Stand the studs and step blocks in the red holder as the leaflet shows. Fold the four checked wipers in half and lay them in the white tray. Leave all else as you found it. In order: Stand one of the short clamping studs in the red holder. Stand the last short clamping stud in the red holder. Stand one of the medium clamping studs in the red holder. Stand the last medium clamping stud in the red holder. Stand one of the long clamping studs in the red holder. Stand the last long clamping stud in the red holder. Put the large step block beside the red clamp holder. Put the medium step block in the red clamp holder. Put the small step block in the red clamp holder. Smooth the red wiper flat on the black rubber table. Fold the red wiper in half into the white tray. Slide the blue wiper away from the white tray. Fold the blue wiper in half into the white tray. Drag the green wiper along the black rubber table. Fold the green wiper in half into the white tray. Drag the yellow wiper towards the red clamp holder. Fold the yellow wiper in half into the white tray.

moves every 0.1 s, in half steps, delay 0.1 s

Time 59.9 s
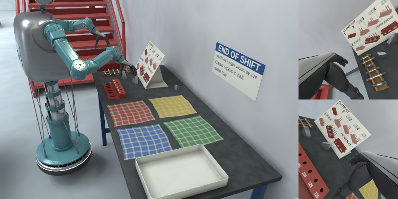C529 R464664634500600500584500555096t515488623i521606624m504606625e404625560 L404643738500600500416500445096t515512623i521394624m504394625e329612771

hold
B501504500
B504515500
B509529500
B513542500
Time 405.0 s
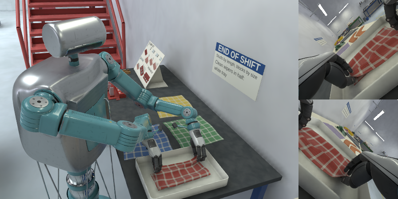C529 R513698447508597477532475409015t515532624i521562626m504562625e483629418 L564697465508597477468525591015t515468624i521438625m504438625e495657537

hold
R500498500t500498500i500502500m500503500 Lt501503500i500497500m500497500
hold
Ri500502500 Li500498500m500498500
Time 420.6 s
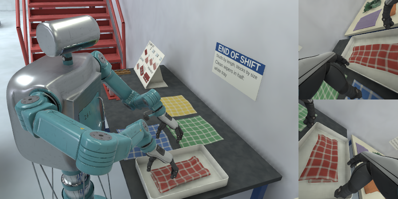C529 R515677425494600501598506482083t515498625i521596626m504595626e470599364 L525677478494600501402494518083t515502624i522405625m504404625e480661540

B455488567
B452487572
B451486575
B451486574
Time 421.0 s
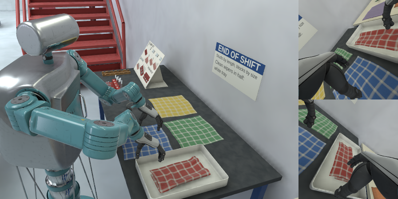C529 R500677449495600499600505506083t515498625i521596626m504595626e470599380 L497677503494600499400494494083t515502624i522405625m504404625e435661552

B453487571
B457488566
B462490558
B468492548
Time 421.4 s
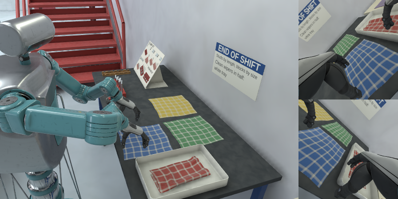C529 R485677464495600498597505524083t515498625i521596626m504595626e469599390 L472677517494600498403494476083t515502624i522405625m504404625e406661554

B476494536
B485496524
B494498510
hold
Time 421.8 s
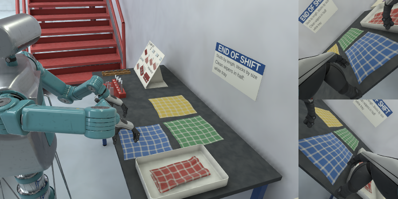C529 R476677471495600498594505533083t515498625i521596626m504595626e466599397 L458677522495600497406494467083t515502624i522405625m504404625e385661553

hold
hold
hold
hold
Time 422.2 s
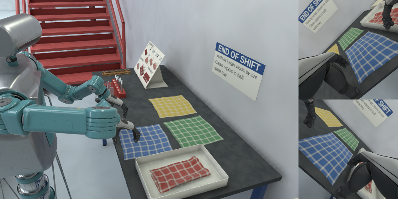C529 R476677471495600498594505533083t515498625i521596626m504595626e467599397 L459677522494600497406494467083t515502624i522405625m504404625e385661553

hold
R497508500 L500508500
R494518500 L499520501
R492534500 L499536501
R489548502 L499548501
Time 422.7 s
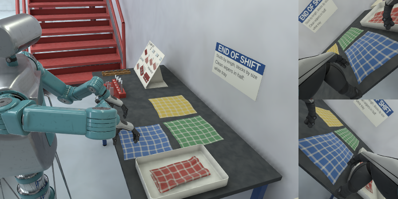C529 R476679471495600498594505533083t515498625i521596626m504595626e467601397 L458679522494600498406494467083t515502624i522405625m504404625e384661553

R486556502 L499556501
R487556501e499532514 L497558500
R490550501501502501500 L497550500
R493540501 L500542500
